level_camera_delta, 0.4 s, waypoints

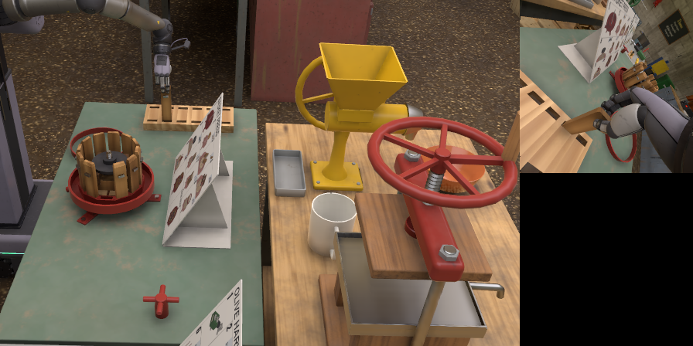R -257 1064 1856, 0 100 -1, 4 -1 -100, 8, tips 13 29 104, 20 50 105, 5 50 105, -8 35 49. Base. Camera 1225, 4 60 80, 100 -6 0

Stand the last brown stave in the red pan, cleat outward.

R488427453500500500492t501506498i499497499m500497499r500500500 B500500500
